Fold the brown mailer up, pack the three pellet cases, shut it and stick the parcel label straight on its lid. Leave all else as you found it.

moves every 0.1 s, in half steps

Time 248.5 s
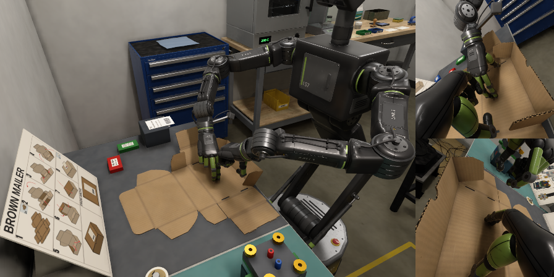C535 R499674448500600496519496402096t514483620i524606624m506607625r490540566l479539559e506609545 L515655421491599510567513427024t516480606i516426608m506457574r490460566l479461560e606609381

L466530407500470498500
L469532408498470498500
Rm499495502 L467528409498470498500
L467528411498470498500
Rm499495503 L471536422498472498500
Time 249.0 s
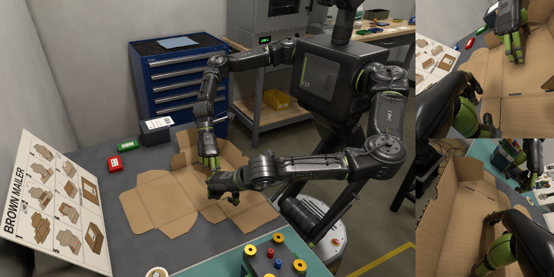C535 R499674448500600496519496402096t514483620i524606624m506607625r490540566l479539559e506609545 L505663396491599507585511448024t516480606i516426608m506457574r490460566l479461560e603611383

L477544437498478498500
Rt500500501 L486554462498488500500
L495558485e487522515
L500548498
R502520508t500501500 L500532502498500500500
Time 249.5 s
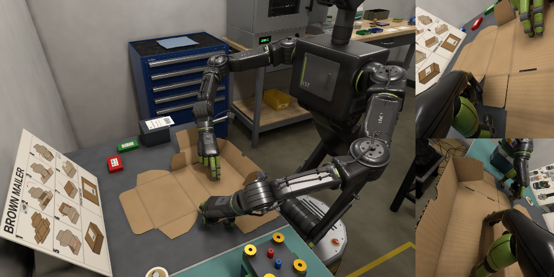C535 R499673448500600496519496402096t514482621i524606624m506607626r490540566l479539559e506609545 L502676387491599505590511457024t516480606i516426608m506457574r490460566l479461560e598617388

Rt500502500 L500516502
Rm499495501 Lt501501501
hold
Rm499494501
hold
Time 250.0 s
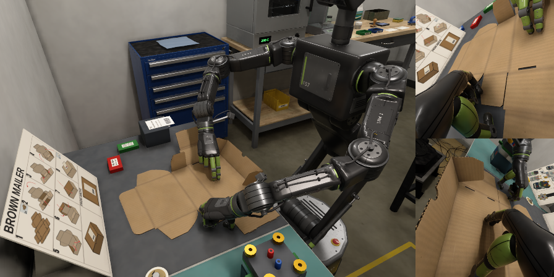C535 R499674448500600496519496402096t514483620i524606624m506607625r490540566l479539559e506609545 L502677387491599505590510458024t517480606i516426608m506457574r490460566l479461560e598617388

L499508506
L496506511
L495504513
Rt501501501 L493502516
L493502516
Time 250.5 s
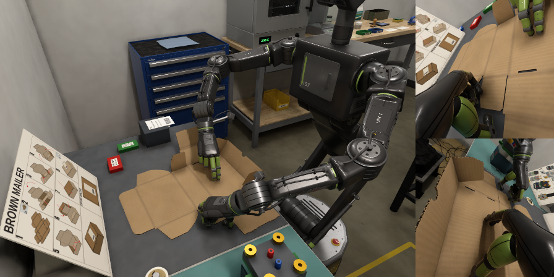C535 R499674448500600496519496402096t514482620i524606624m506606625r490540566l479539559e506609545 L501677388491599505590510458025t516481606i516426608m506457574r490460566l479461560e597617388

L495500513
L498500511
Rm499494502 Lt501500501
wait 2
L499500504
Rt500502500 L497500507
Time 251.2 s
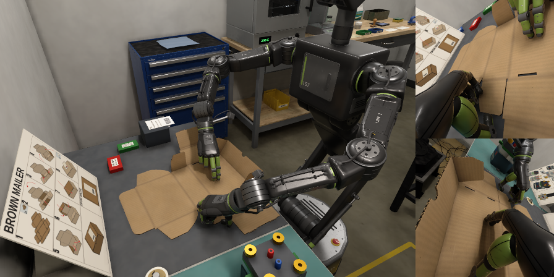C535 R499674448500600496519496402096t515482620i524606624m506607625r490540566l479539559e506609545 L500677390491599505590510457025t516481607i516426608m506457574r490460566l479461560e597617389

Lt502500500
hold
Rt500500501 Lt502499500
hold
Lt502499500
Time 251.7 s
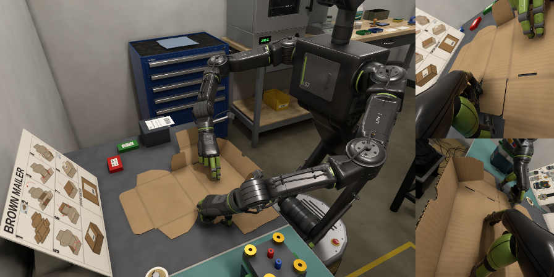C535 R499674448500600496519496402096t514482620i524606624m506606625r490540566l479539559e506609545 L500677390491599505590510457025t516481607i516426608m506457574r490460566l479461560e596617389

Rt500501500
Rt501502500
L498502509
Rm500494503 L496502511
Rt500500501 Lt503498499
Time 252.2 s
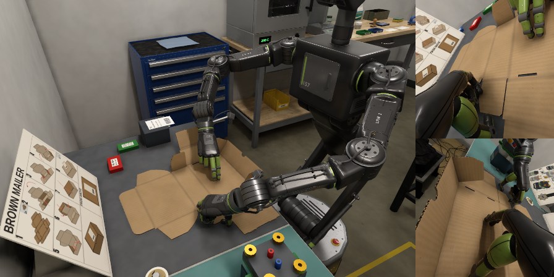C535 R499674448500600496519496402096t515483620i524606624m506606625r490540566l479539559e506609545 L500677390491599504590510458026t516482607i516426608m506457574r490460566l479461560e596617389

hold
Rm499495502 Lt504498499
Rt500502500 L496500511
hold
Lt505498500
